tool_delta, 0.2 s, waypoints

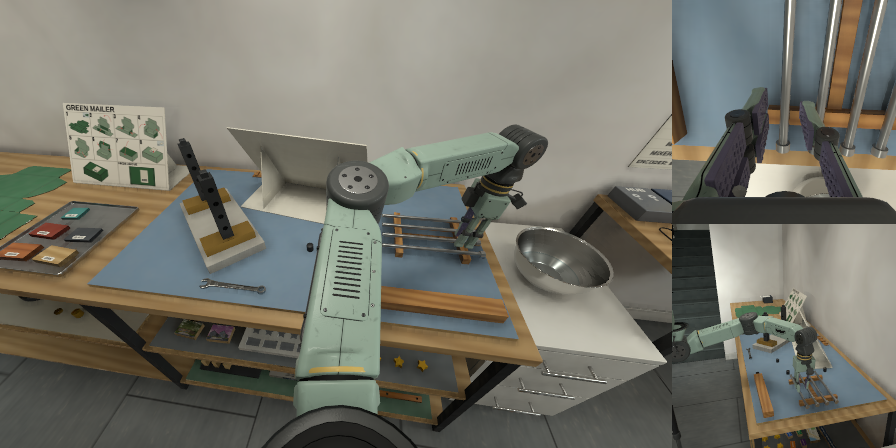R 332 461 481, -12 99 0, 9 2 100, 30. Base. Camera 557, 0 66 75, 100 0 0

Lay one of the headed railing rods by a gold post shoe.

R472500504498498504500 B500500500
